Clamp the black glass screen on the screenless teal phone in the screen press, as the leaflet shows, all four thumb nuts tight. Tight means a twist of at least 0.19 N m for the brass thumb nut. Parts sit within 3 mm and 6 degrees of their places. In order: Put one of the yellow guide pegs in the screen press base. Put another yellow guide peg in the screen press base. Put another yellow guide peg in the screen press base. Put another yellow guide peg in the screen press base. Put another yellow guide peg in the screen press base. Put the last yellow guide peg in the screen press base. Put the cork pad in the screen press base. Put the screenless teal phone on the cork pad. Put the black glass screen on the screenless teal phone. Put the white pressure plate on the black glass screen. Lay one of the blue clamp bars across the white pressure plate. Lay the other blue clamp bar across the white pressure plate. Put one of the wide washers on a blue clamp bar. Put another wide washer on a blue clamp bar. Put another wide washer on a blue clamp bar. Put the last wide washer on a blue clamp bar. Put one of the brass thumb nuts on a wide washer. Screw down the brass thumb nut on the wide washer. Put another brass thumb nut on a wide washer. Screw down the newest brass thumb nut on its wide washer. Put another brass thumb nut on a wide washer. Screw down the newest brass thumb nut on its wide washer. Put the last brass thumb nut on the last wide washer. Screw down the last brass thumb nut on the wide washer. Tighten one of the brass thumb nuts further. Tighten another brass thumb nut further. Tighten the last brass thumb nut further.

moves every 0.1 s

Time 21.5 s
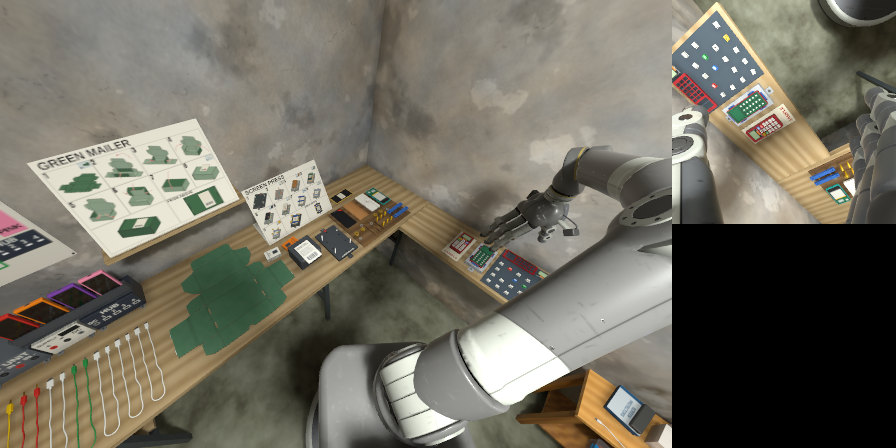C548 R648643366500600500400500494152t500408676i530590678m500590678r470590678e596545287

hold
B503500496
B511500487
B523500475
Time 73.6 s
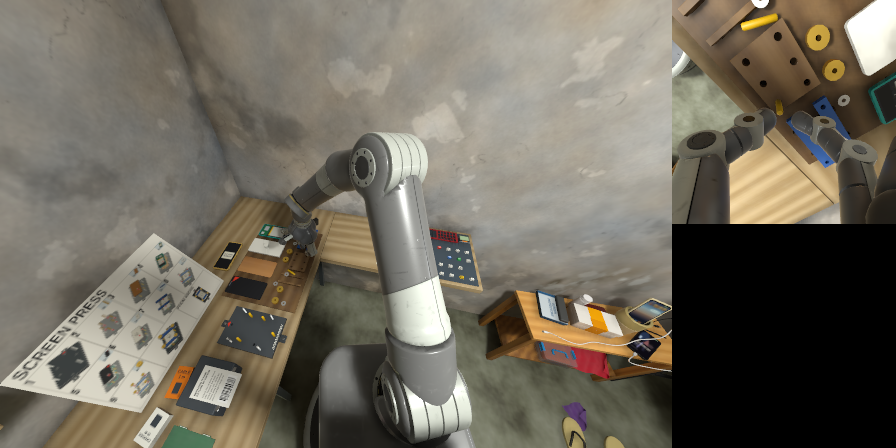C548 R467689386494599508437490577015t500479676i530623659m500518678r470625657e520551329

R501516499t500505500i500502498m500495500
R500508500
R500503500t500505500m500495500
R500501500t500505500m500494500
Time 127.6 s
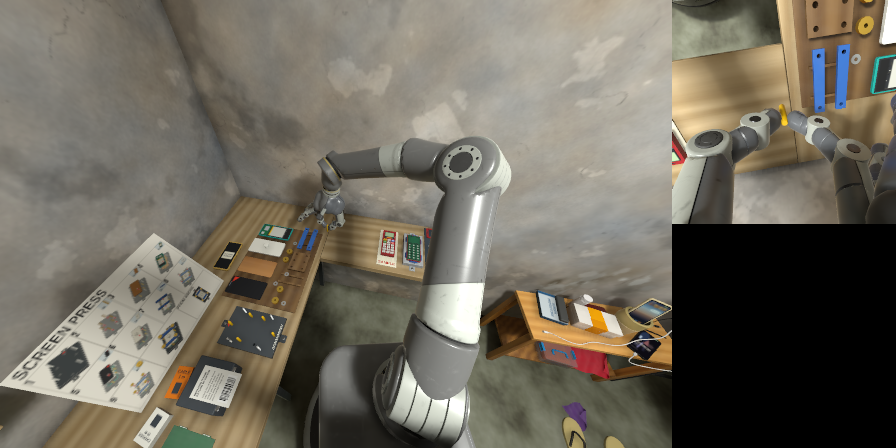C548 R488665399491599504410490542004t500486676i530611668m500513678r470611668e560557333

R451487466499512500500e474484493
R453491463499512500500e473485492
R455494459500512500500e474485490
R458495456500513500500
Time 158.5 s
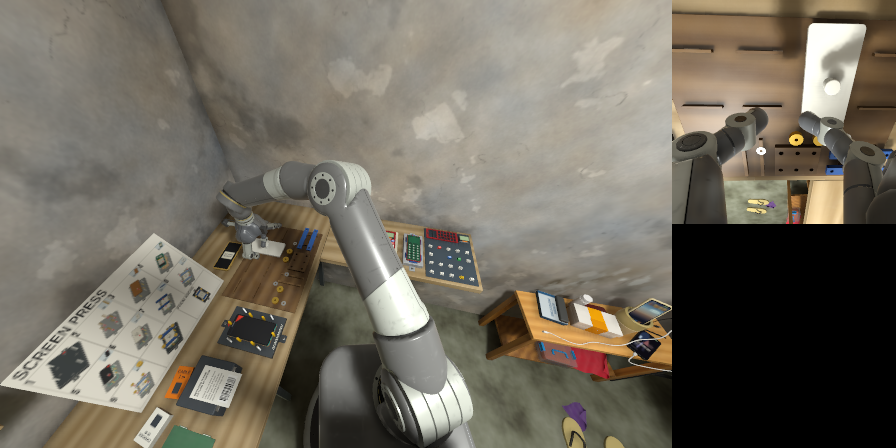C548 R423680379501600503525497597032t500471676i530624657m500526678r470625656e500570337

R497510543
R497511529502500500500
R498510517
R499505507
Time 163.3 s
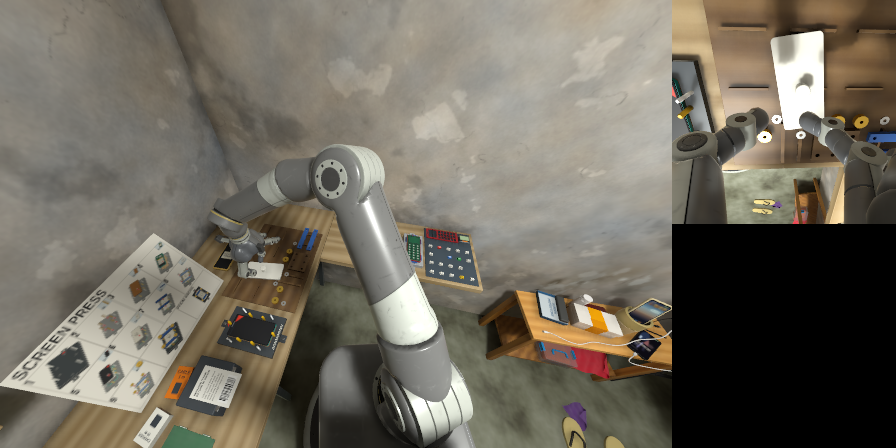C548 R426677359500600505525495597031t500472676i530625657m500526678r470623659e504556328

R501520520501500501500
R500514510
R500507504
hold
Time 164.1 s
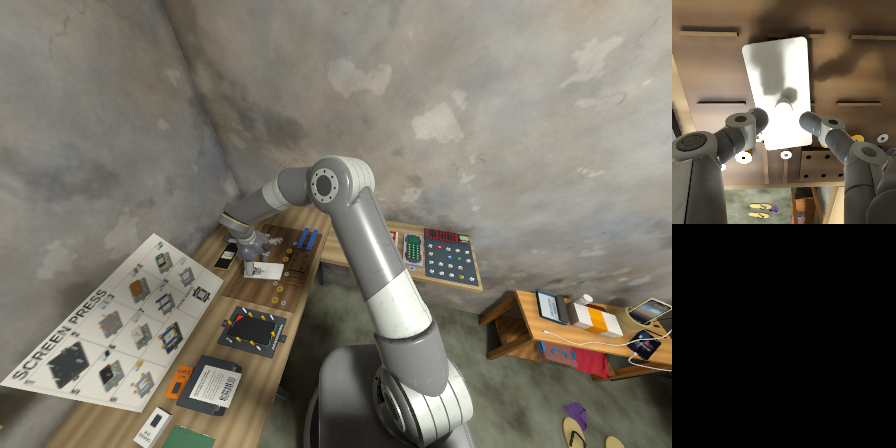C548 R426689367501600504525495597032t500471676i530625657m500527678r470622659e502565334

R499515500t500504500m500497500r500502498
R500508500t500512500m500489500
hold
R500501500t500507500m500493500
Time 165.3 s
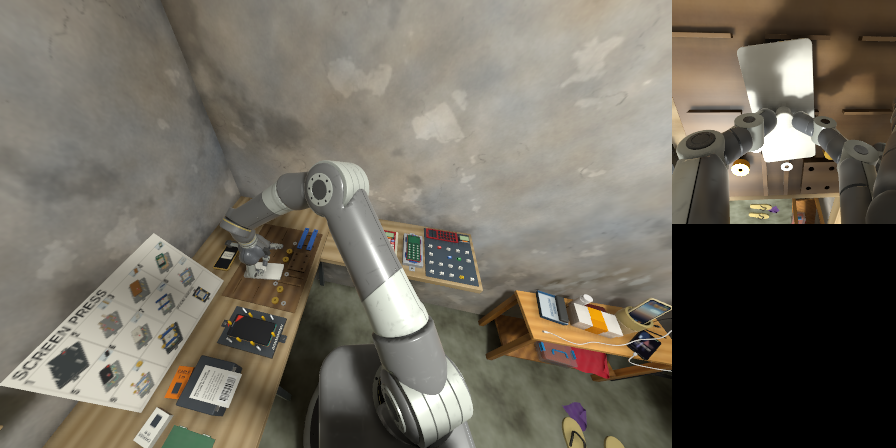C548 R425693367501600504525495597014t500480675i530612667m500518677r470611668e500567335

R500494500
R500485500i500498501r500495503
R500471497i500496502r500494503
R501461490i500495503r500494503
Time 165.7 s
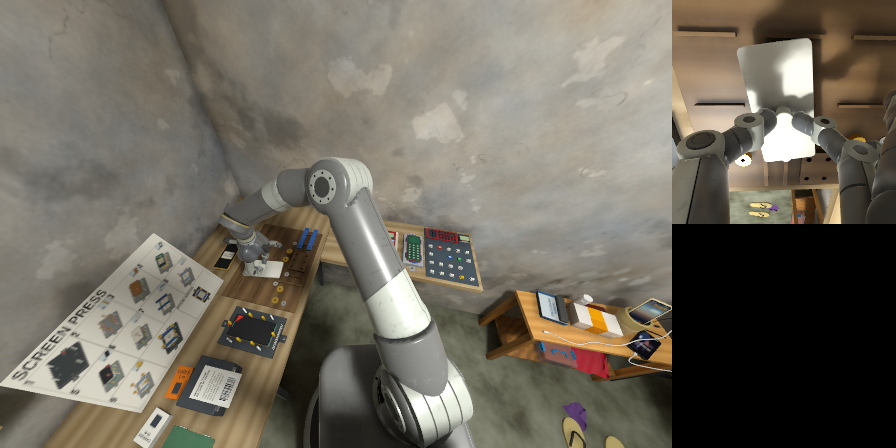C548 R426689367501600505525495597014t500480675i530606671m500518677r470604672e502563333

R501460475500502500500
R502466460499503500500i500496502r500496502e509472479
R501476450499504499500e507474478
R502486445500504499500e503477476
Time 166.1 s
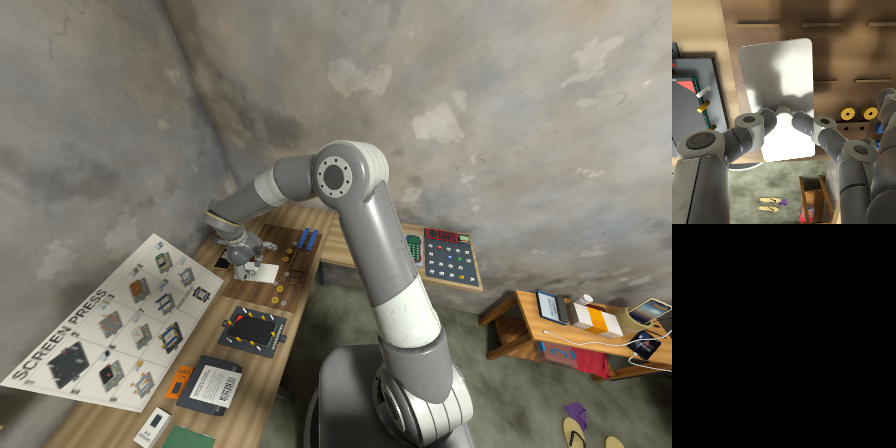C548 R426673354500600504528496596014t500480675i530600674m500518677r470598675e506551323

R502494442500504500500i500498501r500498501
R502500441499504500500
R502507444499504499500
R502514447499504499500
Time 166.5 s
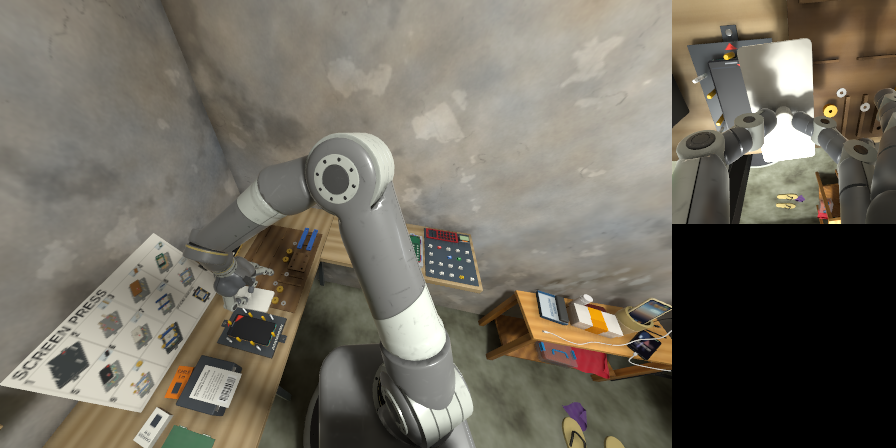C548 R427671328501600505534495594014t500480675i530598675m500518677r470596676e504543313

R502521456499503500500
R502524468500503500500e486505499
R501522482e488508504
R500517492e491507504
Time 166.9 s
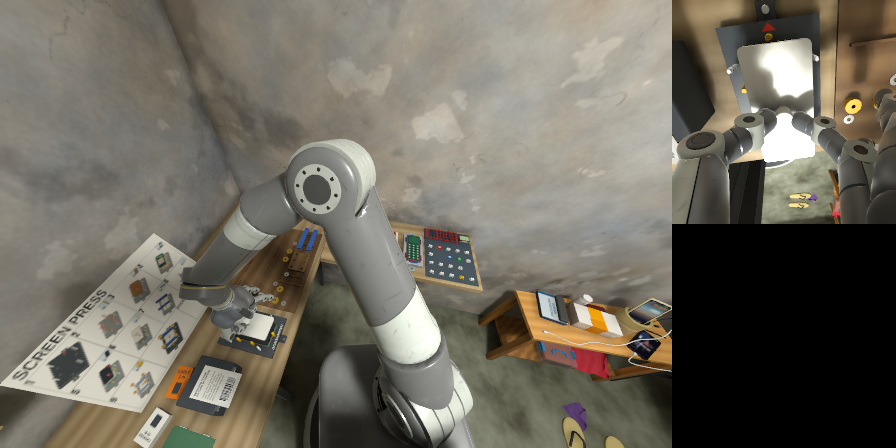C548 R428682310502600505539495592014t500480675i530598675m500518677r470596676e498545310

R501509498e496504502
Re500501501
hold
hold
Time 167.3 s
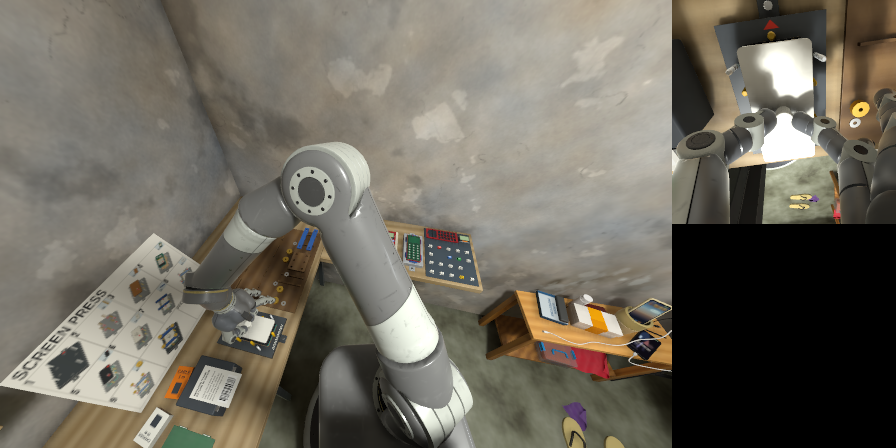C548 R428684310502600504539495592014t500480675i530598675m500518677r470596676e497546311

R500503499500500501500
R500507499500499501500
R500509499
R499509500
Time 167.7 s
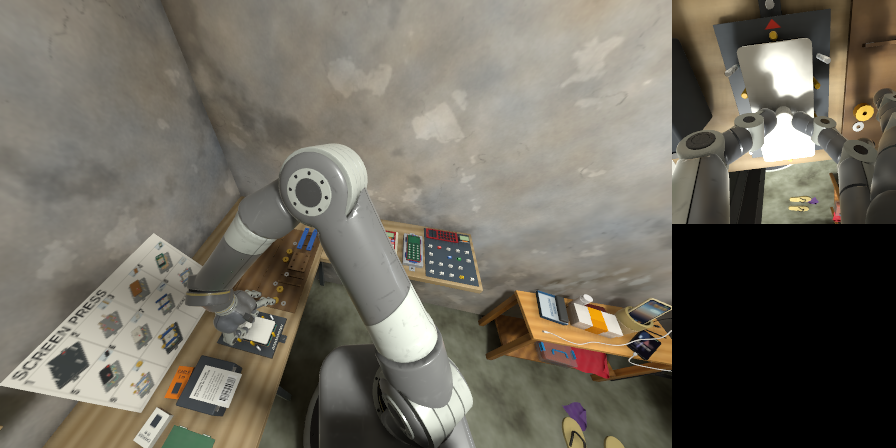C548 R428687309501600504538496592014t500480675i530598675m500518677r470596676e496547312

R500509500
R501508500
R501504500501500500500
R500501500
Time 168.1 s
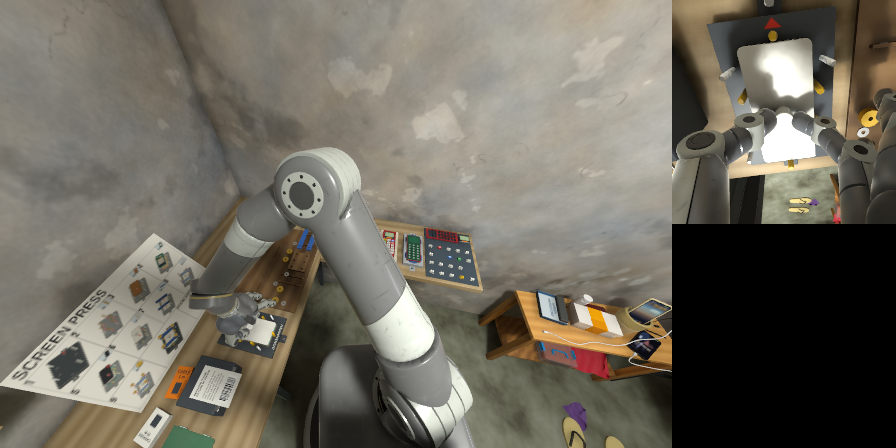C548 R428690309501600505538495592014t500480675i530598675m500518677r470596676e494548312

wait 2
R500500500t500513495i500499500m500480492
Rt500504499m500493498
Rt500499500i500501500m500501500
Rt500498500i500501500m500502500
R500500500t500497500m500502500
hold
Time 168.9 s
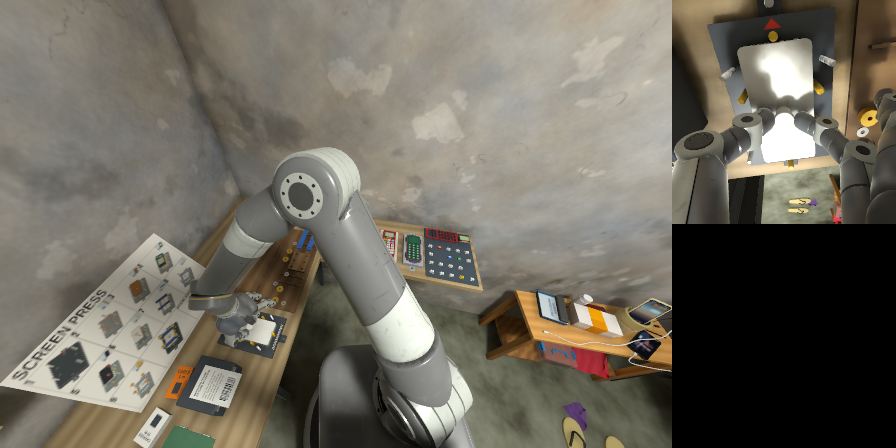C548 R428690310501600505538495592020t500478675i530598675m500521678r470596676e494548312

hold
hold
R500492500
R500483500
R501474500t500499500i500511494m500501500r500512493
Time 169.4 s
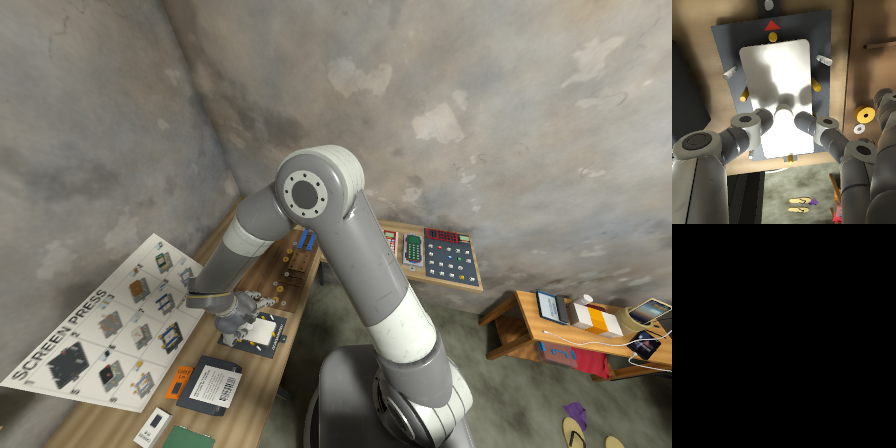C548 R428688310501600505538495592021t500477675i530598675m500521678r470596676e496546311

R501470500i500515491m500502500r500517490
R500475500t500498500i500514491r500520487
R500483500i500511492r500516489
R500492500i500511491r500512491
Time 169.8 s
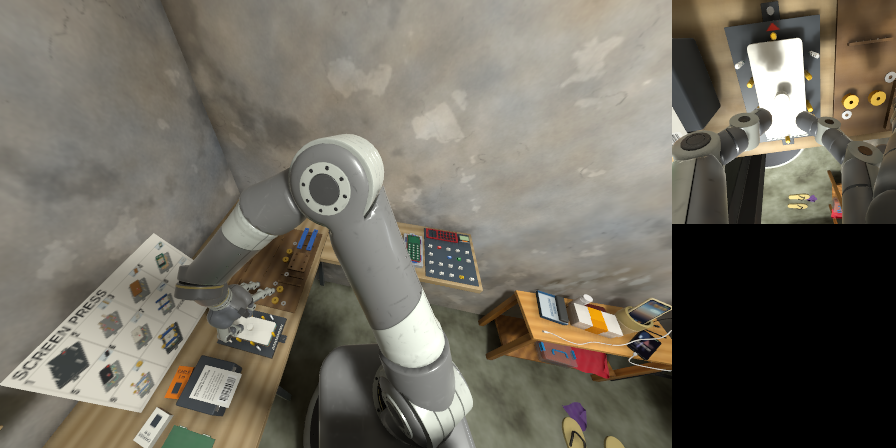C548 R428676310501600505538495592024t500475676i530613666m500523678r470616664e501541307

Ri500511491r500508494
R500500501r500505496
hold
hold
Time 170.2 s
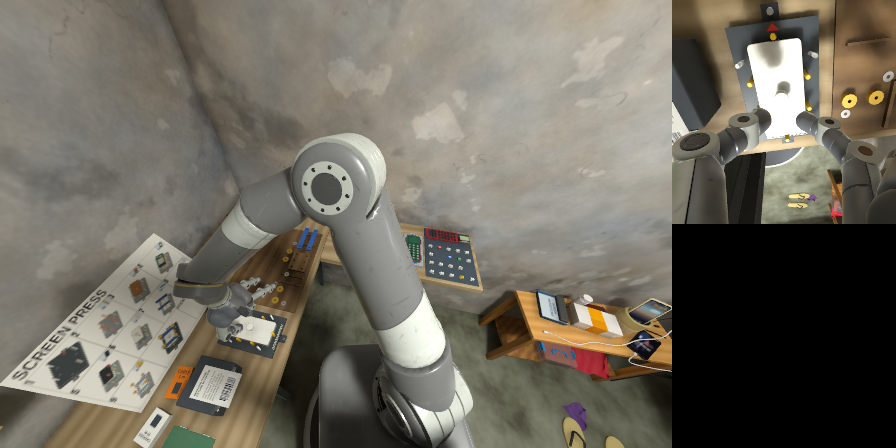C548 R428675310501600505538495592025t500475676i530623658m500523678r470624657e501541307

hold
Rt500496502m500504502
Rt500480506m500520505
Rt500456506m500539505
Rt500441500m500555500
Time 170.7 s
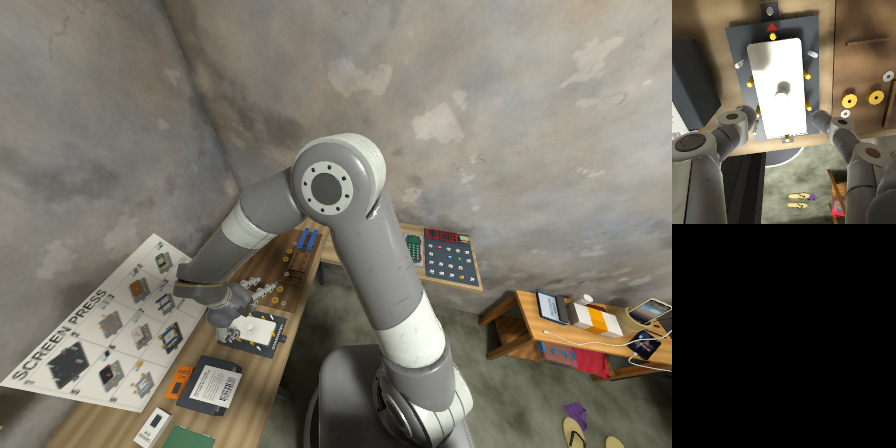C548 R428675310501600505538495592078t500449682i530624657m500550684r470625657e501541307

Rt500450495m500549495
hold
hold
Rt500493498
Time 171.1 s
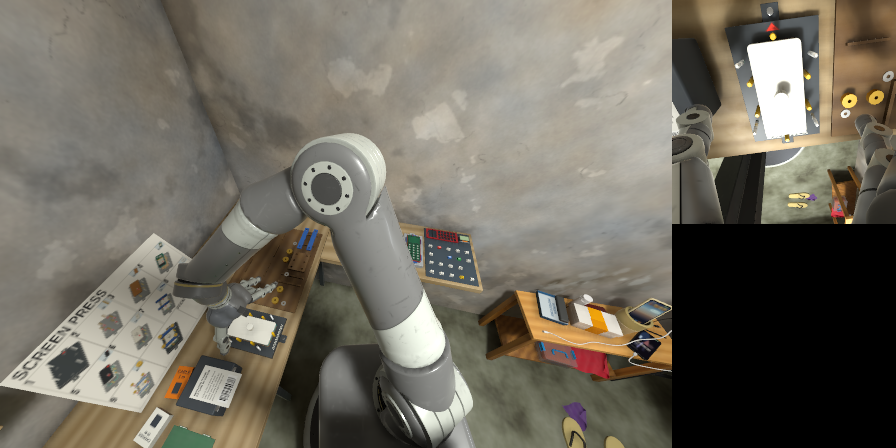C548 R428675310501600505538495592152t500410677i530624657m500589678r470625657e501541307

hold
R501500502500499500500t500507499m500491500
R503501506500497500500t500512499m500488500
R505502510500495500500t500511499m500488500
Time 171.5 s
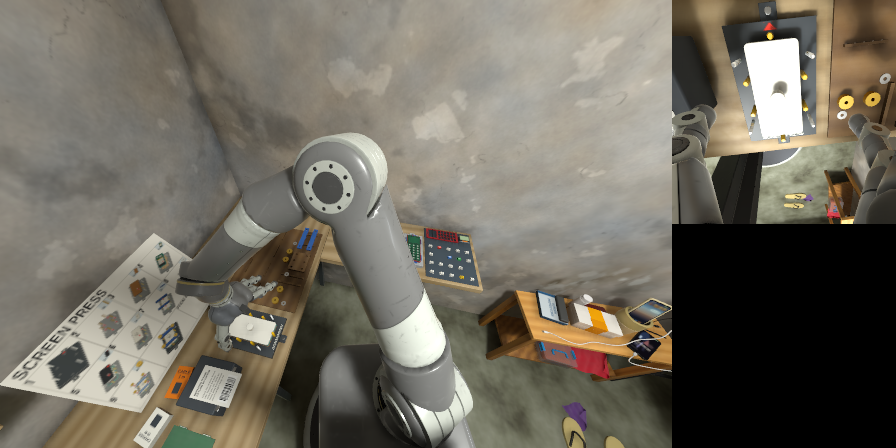C548 R429676311501600505536495593143t500415677i530624657m500582679r470625657e502541308

R506503514500493500500t500508499m500489500
R508503519499491500500t500508500m500489500
R511502524499489500500t500508500m500489500e513504515
R514502531500486501500t500507500m500489500
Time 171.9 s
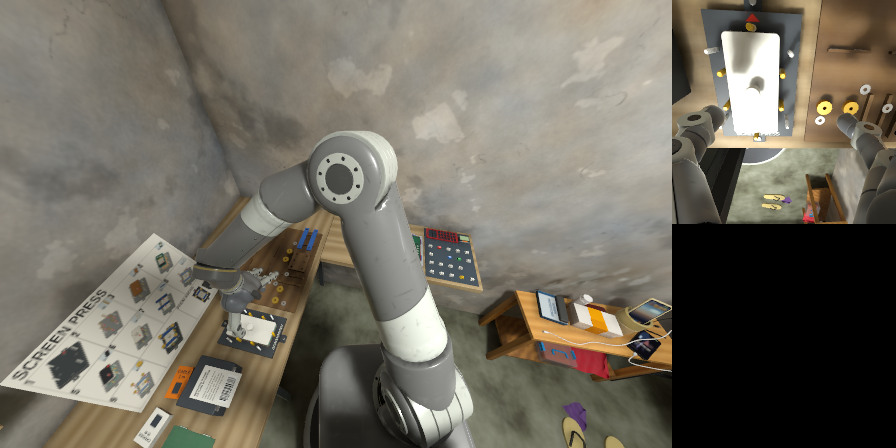C548 R432677319500600504523496597120t500425677i530624657m500568678r470625657e506542312

R516503536500483501500t500507499m500489500
R517503538500482500500t500507499m500489500
R517503539500482499500t500508500m500489500
R517504539500481500500t500509500m500488500
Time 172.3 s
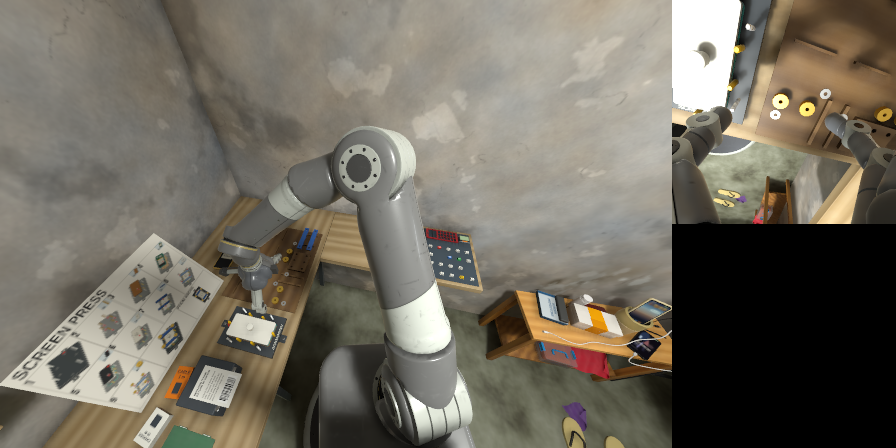C548 R440678338499600504491496600097t500433676i530624657m500553678r470625657e514544320

R517503540500481500500t500509500m500488495e520511520
R518503540500481500500t500509500m500488490
R518504540500482500500t500509500m500487483
R517504539500482499500t500510500m500489487
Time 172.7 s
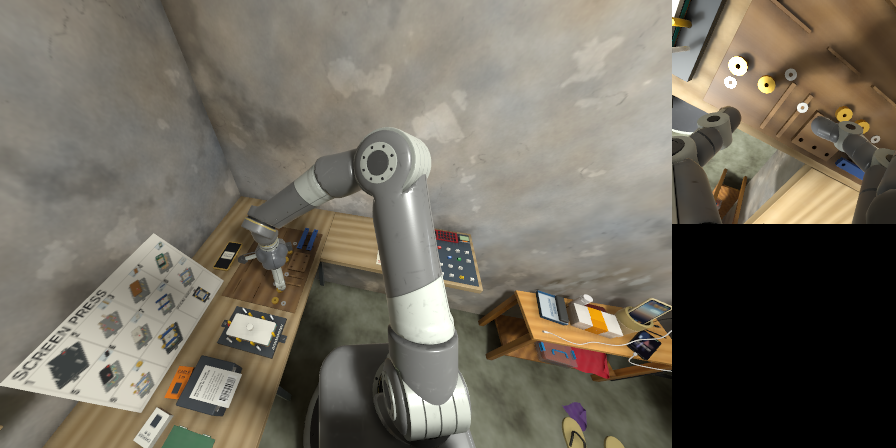C548 R448680356498600503463497593069t500443676i530624657m500536665r470625657e522550328

R516503539500481499500t500510499m500490492
R517504539500481500500t500511493m500490497
R518504539500482500500t500512488m500494499
R517504539501482500500t500512484m500494500e516517516
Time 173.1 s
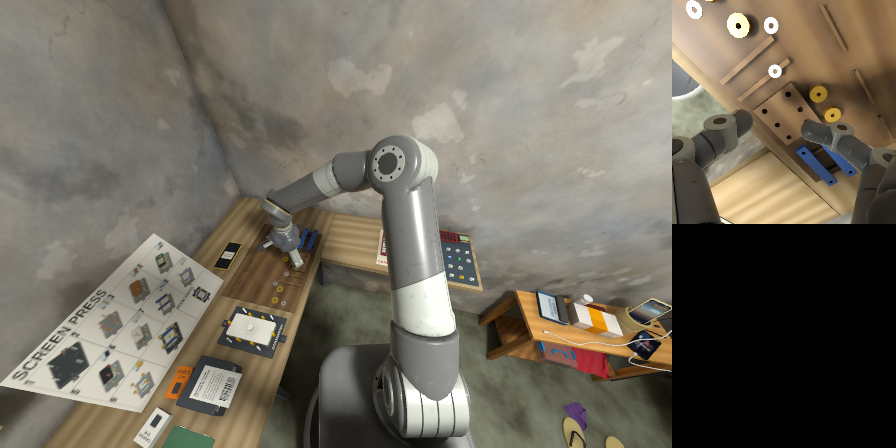C548 R455682374497600502437497578045t500458668i530624657m500526660r470625657e529556335

R516505539501481500500t500512487m500495500
R517505540500481499500t500509492
R518505540500481499500t500507497m500497500
R517507539501482500500t500505500
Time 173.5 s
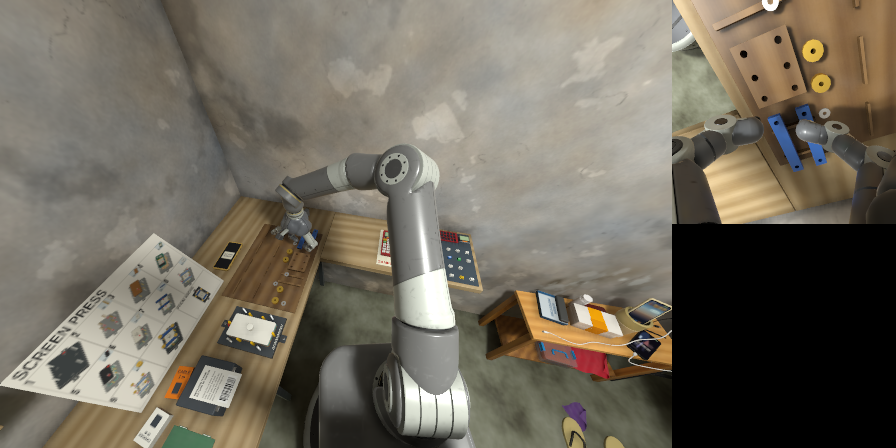C548 R463684392498600500417498556029t500469657i530624657m500522660r470625657e535565342

R517508539501482500500t500505501
R517508537500482500500t500502501
R515509535501483500500t500504499i500498502m500494497r500498501
R513510530501486499500t500503500i500501499m500500499r500500499
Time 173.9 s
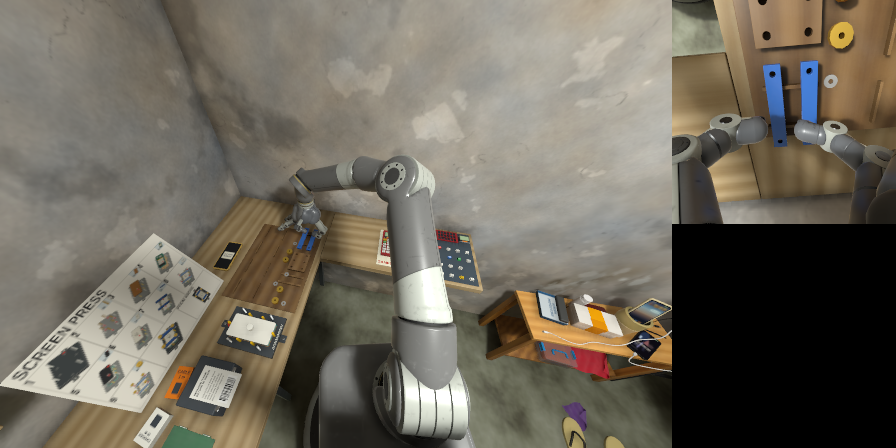C548 R469688408497600500405498532022t500473658i530624658m500519659r470623658e537574348

R510510523501489499500t500503499i500499501m500496498r500500499e501519509
R506510516501492500500t500506498i500496503m500492497r500495504
R504509509501496500500t500501500i500501499m500500501r500501500
R501506504501498500500t500501501m500505502
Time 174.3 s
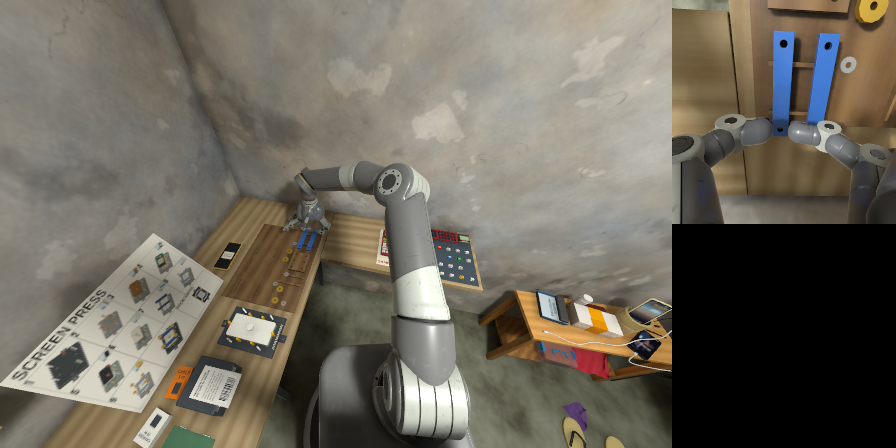C548 R472692414498600500402498522015t500477657i530622659m500515658r470623659e537581351

Rt500500501m500507503r500503497
hold
R501500500
hold
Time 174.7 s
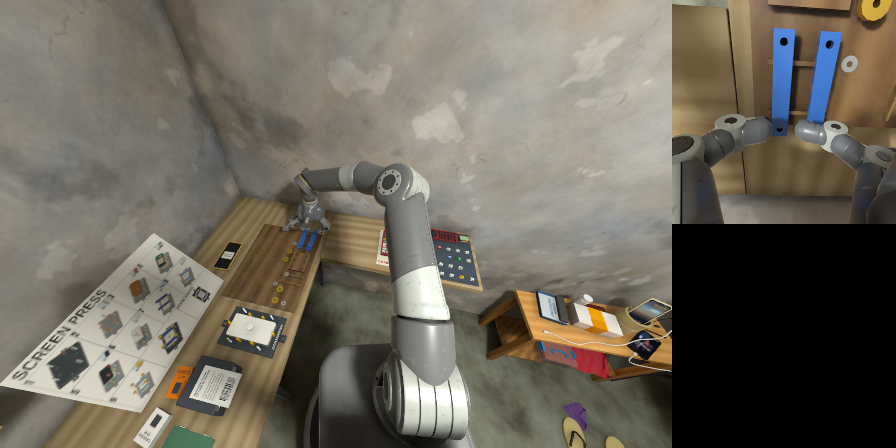C548 R472693414498600501402498521021t500476658i530625657m500521660r470620661e537581351

R501504499r500503497
R502511499r500503497
R502516499r500503497
R500515500r500506495
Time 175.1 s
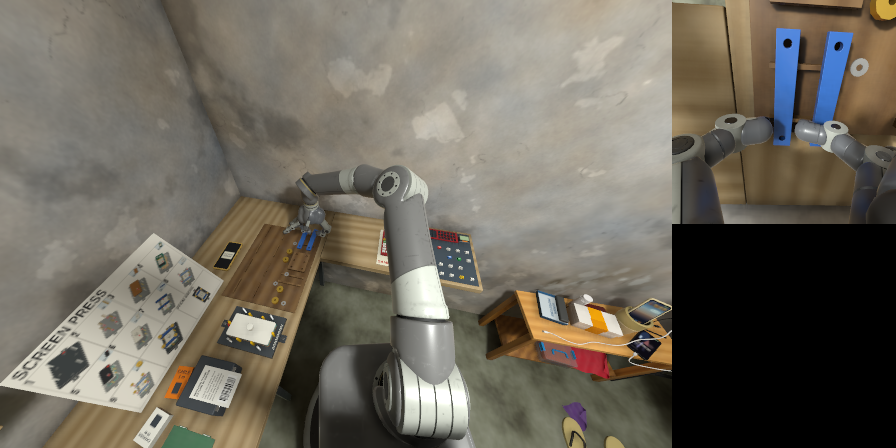C548 R473697414498600500402498522021t500477658i530625657m500521660r470618663e537583352

R500510500t500505500m500495500
R500505500500500500500
Rm500495500
Rt500504500m500495500
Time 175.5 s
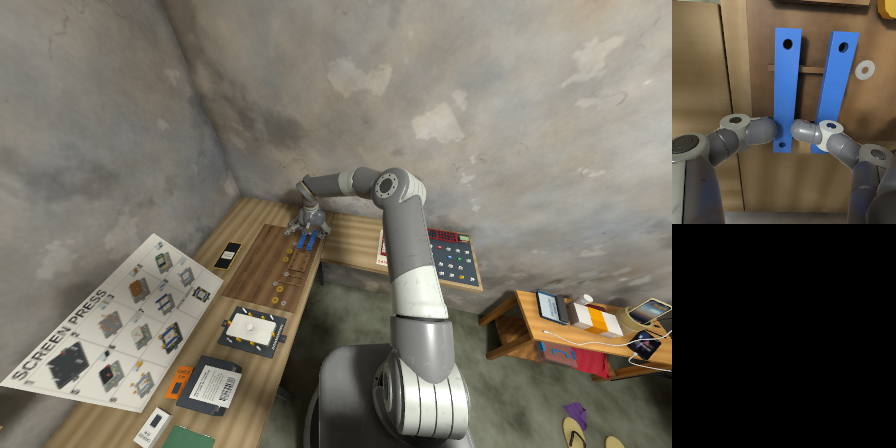C548 R473700414498600500402498521013t500481658i530625657m500517660r470624657e536585353

R500500500t500499500m500499500
Rt500501499i500498502m500496498r500499501
Rt500503497i500493506m500492495r500495504
Rt500505497m500491495r500491507
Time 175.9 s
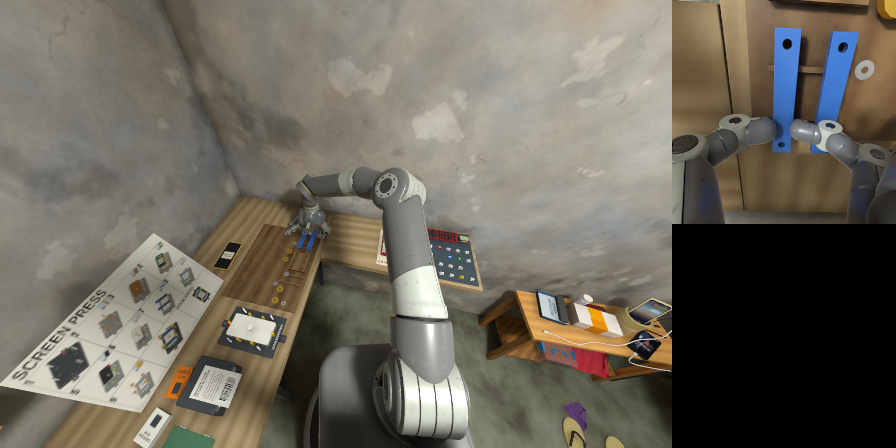C548 R473700414498600500402498521012t500480658i530621660m500516660r470621660e536585353

Ri500492506r500492507
R500497500t500506497i500492506m500490495r500492506
R500492500i500492506r500492506
R498482495i500492505r500492505
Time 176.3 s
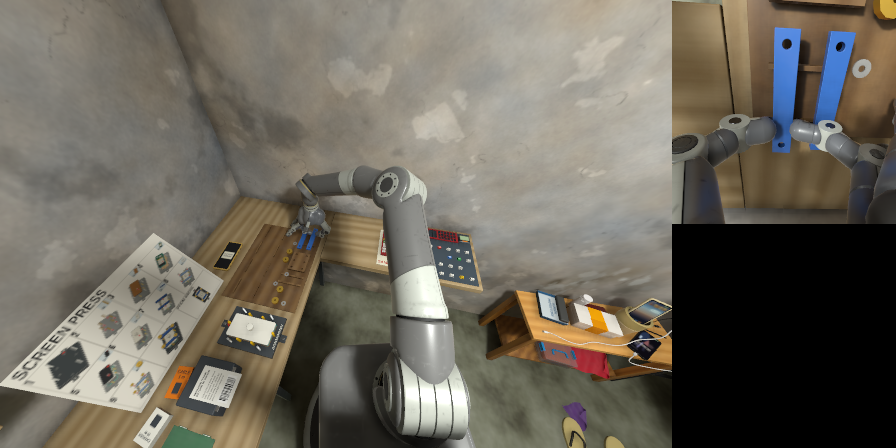C548 R473698414498600500402498521012t500480658i530612667m500516660r470611668e537584352

R493472487i500492505r500492505
R485469476i500492505r500493504
R477473462i500492505r500492504e496474488
R471479453499500499500i500492504e493476487
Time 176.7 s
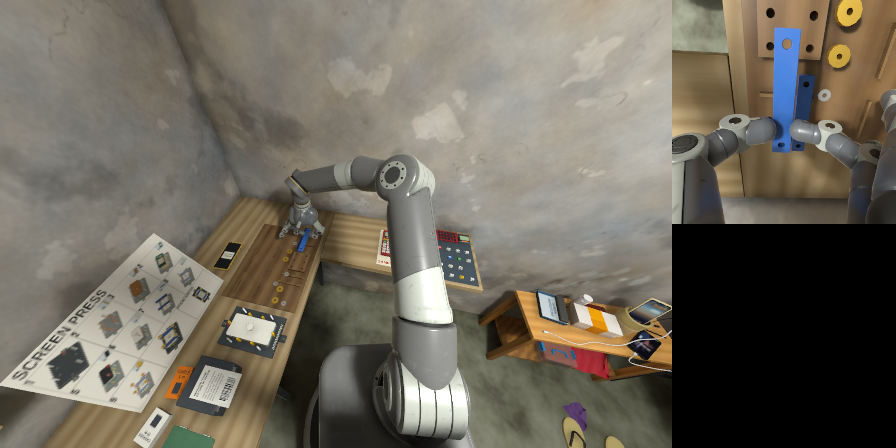C548 R466686403498600501402498522012t500480658i530603673m500516660r470603672e536573347

R470485450i500495502r500494503e489478487
R469489449i500497501r500494503e486481488
R469491448499500499500i500496501e484484489
R469493448
